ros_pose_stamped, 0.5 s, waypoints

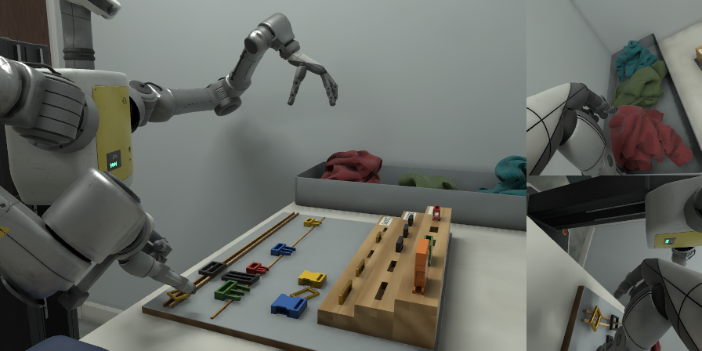R 331 -378 53, 52 48 -71, -64 77 5, 49, tips 11 6 134, 17 95 136, 7 47 80, -11 43 71. L 591 324 294, 0 0 -100, -100 0 0, 104, tips 9 10 133, 25 -112 135, 6 -113 135, -11 -113 131. Base. Camera 490 -986 329, -3 98 -19, 100 3 0
right_pose: {position: {x: 0.3312, y: -0.3775, z: 0.0525}, orientation: {x: -0.307, y: 0.872, z: 0.152, w: 0.351}}
right_gripper: {position: 0.0489}
right_thumb: {thumb_x: 0.0113, thumb_y: 0.0062, thumb_z: 0.1343}
right_index: {index_x: 0.0165, index_y: 0.0953, index_z: 0.1358}
right_middle: {middle_x: 0.0071, middle_y: 0.0473, middle_z: 0.0801}
right_ring: {ring_x: -0.0107, ring_y: 0.0434, ring_z: 0.0713}
left_pose: {position: {x: 0.5912, y: 0.3240, z: 0.2940}, orientation: {x: 0.707, y: -0.707, z: -0.001, w: 0.001}}
left_gripper: {position: 0.1037}
left_thumb: {thumb_x: 0.0088, thumb_y: 0.0099, thumb_z: 0.1331}
left_index: {index_x: 0.0249, index_y: -0.1125, index_z: 0.1348}
left_middle: {middle_x: 0.0065, middle_y: -0.1126, middle_z: 0.1353}
left_ring: {ring_x: -0.0114, ring_y: -0.1133, ring_z: 0.1313}
base: {forward: 0.0000, left: 0.0000, turn_left: 0.000}

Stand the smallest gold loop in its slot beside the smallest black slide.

right_pose: {position: {x: 0.3311, y: -0.3755, z: 0.0438}, orientation: {x: -0.307, y: 0.872, z: 0.152, w: 0.351}}
right_gripper: {position: 0.0488}
right_thumb: {thumb_x: 0.0113, thumb_y: 0.0056, thumb_z: 0.1343}
right_index: {index_x: 0.0165, index_y: 0.0952, index_z: 0.1358}
right_middle: {middle_x: 0.0071, middle_y: 0.0473, middle_z: 0.0799}
right_ring: {ring_x: -0.0107, ring_y: 0.0435, ring_z: 0.0711}
